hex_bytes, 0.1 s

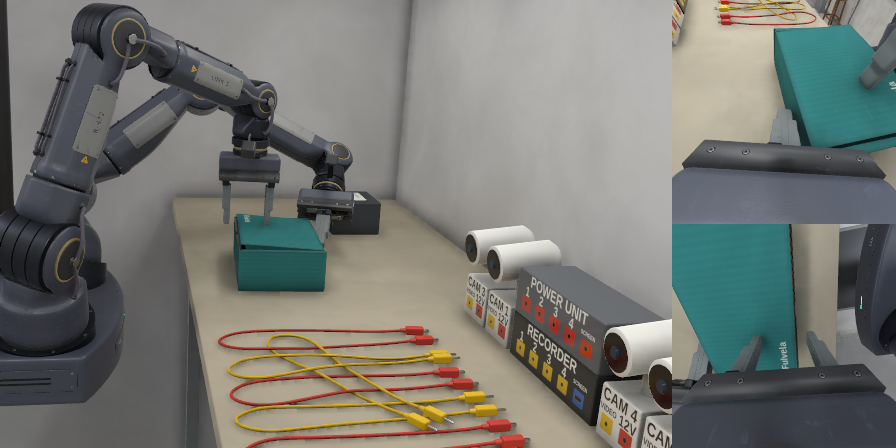R -144 374 1453, -1 100 0, -99 -1 -15, 64. L -4 423 1491, -8 56 -82, -100 0 9, 0. Base. Camera 466, 2 25 97, 100 -7 0

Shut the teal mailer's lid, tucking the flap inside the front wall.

8047FD81C7E080C8016A0800800800800800800FEF800800800
